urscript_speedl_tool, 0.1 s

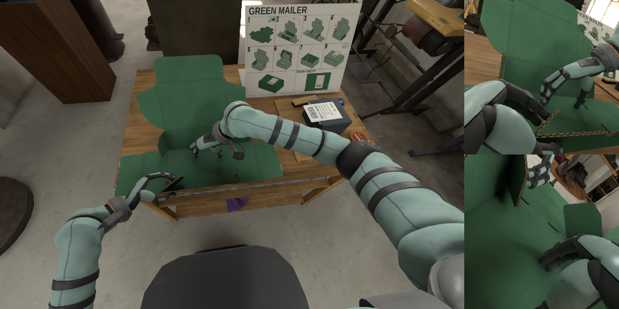R -62 519 284, 1 100 1, -100 1 4, 68, tips 13 -1 104, 18 80 106, 3 80 105. L -150 482 161, 90 41 13, 14 -1 -99, 30, tips 13 -20 104, 18 -62 105, 3 -65 105. Base. Head -8 46. Camera 535, 3 87 49, 100 -4 0

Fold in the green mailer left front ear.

speedl(in_tool([0.000, 0.000, 0.000, 0.00, 0.00, 0.00]), a=5) # right
rq_move(36) # right
set_thumb([0.000, 0.000, 0.000]) # right
set_index([0.000, 0.000, 0.000]) # right
set_middle([0.000, 0.000, 0.000]) # right
speedl(in_tool([0.000, 0.000, 0.000, 0.00, 0.00, 0.00]), a=5) # left
rq_move(193) # left
set_thumb([-0.001, -0.022, -0.002]) # left
set_index([-0.001, 0.011, 0.002]) # left
set_middle([0.000, 0.011, 0.000]) # left
set_base([0.000, 0.000, 0.00])
set_head([0.00, 0.00])
